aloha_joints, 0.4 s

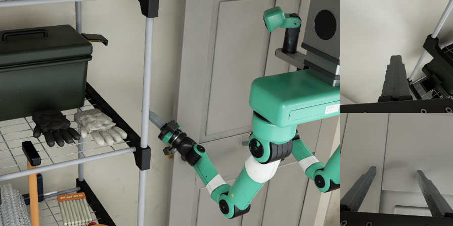R joints 0 13 99 0 -54 0, 534 -201 967, 84 0 -54, 0 100 0, 80. L joints 4 15 97 72 26 -73, 524 336 1221, 75 47 46, -45 88 -17, 0. Torso joints 577. Camera -1002 1134 2083, 77 -45 -45, -48 -87 6
[0.062, 0.267, 1.694, 1.264, 0.462, -1.281, 0.00, 0.002, 0.220, 1.720, 0.002, -0.938, -0.002, 1.00, 0.577]

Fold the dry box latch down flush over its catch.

[-0.019, 0.565, 1.786, 1.744, 0.867, -1.914, 0.00, 0.003, 0.220, 1.719, 0.003, -0.939, -0.003, 1.00, 0.577]
